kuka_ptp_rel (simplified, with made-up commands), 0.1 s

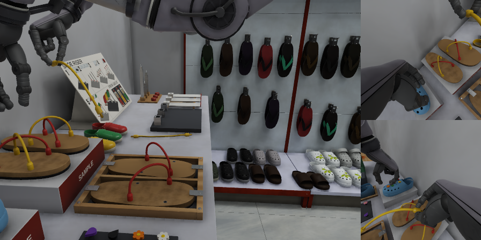R joints 48 -14 65 21 -81 -7, 675 -18 312, -16 38 -91, 90 43 2, 0, tips 14 35 124, 21 56 125, 5 45 63, -12 43 55, -28 40 51. L joints 48 -9 60 -4 -84 -15, 677 190 268, -19 14 -97, -93 29 22, 27, tips 15 -26 124, 22 -68 125, 5 -68 125, -11 -40 66, -27 -37 59. Torso joints 619. Base. Camera 424 660 390, -9 -94 -34, -100 10 0

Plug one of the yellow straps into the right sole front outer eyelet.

R: PTP_REL {A1 2.76, A2 -0.65, A3 -5.68, A4 -1.02, A5 3.65, A6 3.36}
L: PTP_REL {A1 0.06, A2 0.00, A3 -0.09, A4 0.01, A5 0.05, A6 0.01}
L: GRIP(26.3)
